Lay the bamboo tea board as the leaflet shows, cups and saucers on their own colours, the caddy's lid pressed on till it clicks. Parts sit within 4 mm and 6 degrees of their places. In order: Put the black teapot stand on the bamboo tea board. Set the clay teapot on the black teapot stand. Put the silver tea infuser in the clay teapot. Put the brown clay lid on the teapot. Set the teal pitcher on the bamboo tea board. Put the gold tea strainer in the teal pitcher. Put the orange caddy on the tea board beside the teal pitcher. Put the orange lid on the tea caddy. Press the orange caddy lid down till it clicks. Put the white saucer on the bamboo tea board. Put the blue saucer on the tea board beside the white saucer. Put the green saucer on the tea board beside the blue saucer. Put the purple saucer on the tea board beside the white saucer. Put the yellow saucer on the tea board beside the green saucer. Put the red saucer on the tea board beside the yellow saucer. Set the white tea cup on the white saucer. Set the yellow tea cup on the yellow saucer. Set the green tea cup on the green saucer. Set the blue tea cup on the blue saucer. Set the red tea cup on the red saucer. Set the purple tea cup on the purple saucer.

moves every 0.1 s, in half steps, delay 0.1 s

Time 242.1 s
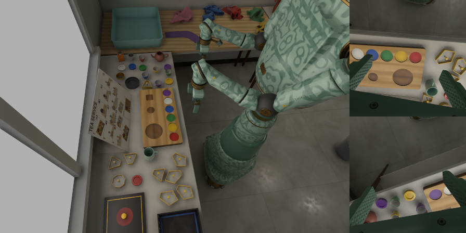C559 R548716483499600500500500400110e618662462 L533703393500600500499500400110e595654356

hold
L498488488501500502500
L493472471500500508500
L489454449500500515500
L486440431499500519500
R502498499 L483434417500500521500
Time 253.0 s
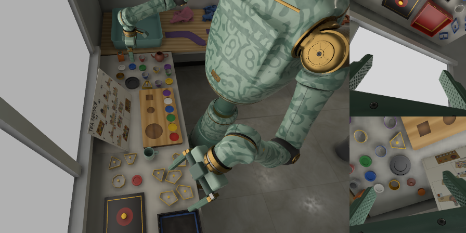C559 R447700471500600500501500400110e510634506 L510648278443577471545500411110e595653310

B506499507
hold
hold
hold
hold
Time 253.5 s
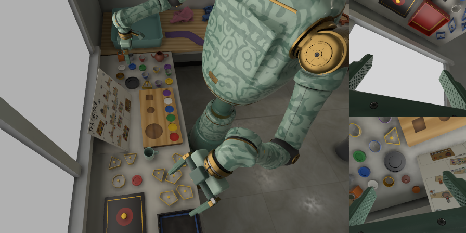C559 R443699467500600500503500400110e505634504 L510648276443577470547500412110e595653310

R500502500 L500502500
R500510500e495502505 L500510500e508504489
R500520498e492506509 L500520500e514512482
R500528500e492514511 L502528500e512520480
R500534500e492522509 L502534500e512528482
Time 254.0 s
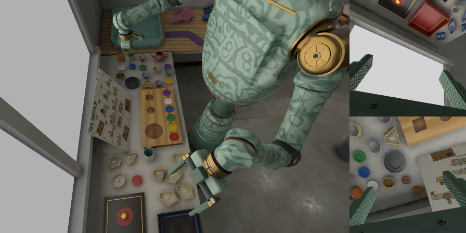C559 R443702467500600500503500400110e504634504 L510651276443577470547500412110e596654308

R502542500e493530507 L500544500e513532484
R500550500e495536503 L500552500e515534487
R500552500e496538501 L500552500e515536489
R500546500e495536503 L500546500e510536490
R500542500e495534503 L500540500e506534489
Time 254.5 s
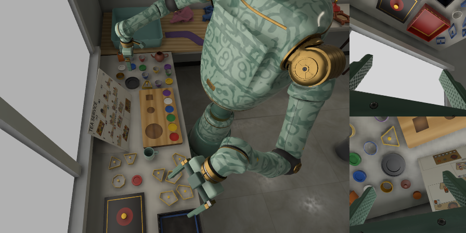C559 R443714467500600500503500400110e503643506 L510663276443577470547500412110e600662304

R500540500e495534503 L500540500e506534489
R502538500e495534503 L500540500e506534489
R502540500e495534503 L502542500e506536491
R500540500e495534503 L502540500e506536491
R500542500e496536501 L500542500e506534489
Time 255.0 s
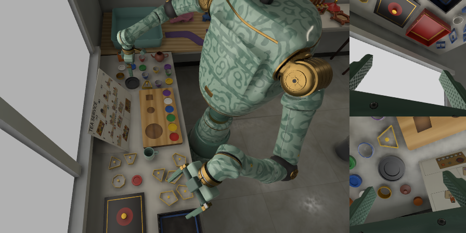C559 R443726467500600501503501400110e501654507 L510675276443577470547500412110e602674301

R500542500e496536501 L500540500e504534489
R500544500e496536501 L500542500e506536491
R500540500e495534503 L500540500e504534489
R500538500e495534503 L500540500e504534489
R502540500e495536503 L500540500e504534489
